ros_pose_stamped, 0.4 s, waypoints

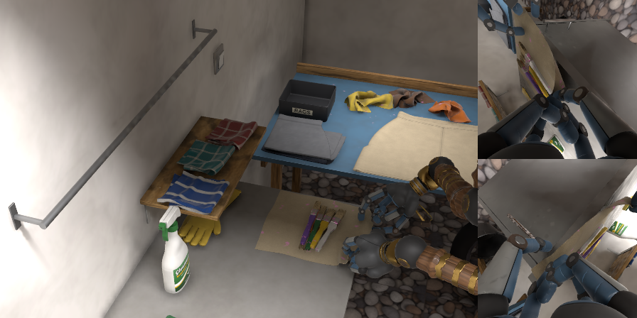R 350 -269 904, 66 41 -64, 70 0 72, 40, tips 0 -28 175, -26 0 109, -1 32 178, 16 0 140. L 374 -60 959, 54 -50 -68, -78 1 -63, 0, tips 0 1 172, -27 0 110, 0 -13 180, 15 0 140. Base. Camera 279 1205 2206, 27 -76 -59, -95 -32 -1
right_pose: {position: {x: 0.3497, y: -0.2691, z: 0.9045}, orientation: {x: 0.581, y: 0.693, z: 0.405, w: 0.134}}
right_gripper: {position: 0.0397}
right_thumb: {thumb_x: 0.0000, thumb_y: -0.0276, thumb_z: 0.1749}
right_index: {index_x: -0.0264, index_y: 0.0000, index_z: 0.1094}
right_middle: {middle_x: -0.0012, middle_y: 0.0317, middle_z: 0.1780}
right_ring: {ring_x: 0.0165, ring_y: 0.0001, ring_z: 0.1405}
left_pose: {position: {x: 0.3739, y: -0.0603, z: 0.9593}, orientation: {x: -0.582, y: 0.707, z: -0.398, w: 0.056}}
left_gripper: {position: 0.0000}
left_thumb: {thumb_x: 0.0000, thumb_y: 0.0012, thumb_z: 0.1724}
left_index: {index_x: -0.0267, index_y: -0.0001, index_z: 0.1102}
left_middle: {middle_x: -0.0002, middle_y: -0.0132, middle_z: 0.1795}
left_ring: {ring_x: 0.0153, ring_y: 0.0004, ring_z: 0.1397}
base: {forward: 0.0000, left: 0.0000, turn_left: 0.000}

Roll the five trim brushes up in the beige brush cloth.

right_pose: {position: {x: 0.3555, y: -0.2727, z: 0.9154}, orientation: {x: 0.581, y: 0.693, z: 0.405, w: 0.134}}
right_gripper: {position: 0.0453}
right_thumb: {thumb_x: 0.0000, thumb_y: -0.0277, thumb_z: 0.1749}
right_index: {index_x: -0.0261, index_y: 0.0000, index_z: 0.1134}
right_middle: {middle_x: -0.0004, middle_y: 0.0372, middle_z: 0.1786}
right_ring: {ring_x: 0.0235, ring_y: 0.0001, ring_z: 0.1295}
left_pose: {position: {x: 0.3739, y: -0.0603, z: 0.9592}, orientation: {x: -0.582, y: 0.707, z: -0.398, w: 0.055}}
left_thumb: {thumb_x: 0.0000, thumb_y: 0.0010, thumb_z: 0.1720}
left_index: {index_x: -0.0262, index_y: -0.0002, index_z: 0.1143}
left_middle: {middle_x: 0.0001, middle_y: -0.0029, middle_z: 0.1736}
left_ring: {ring_x: 0.0212, ring_y: 0.0003, ring_z: 0.1294}
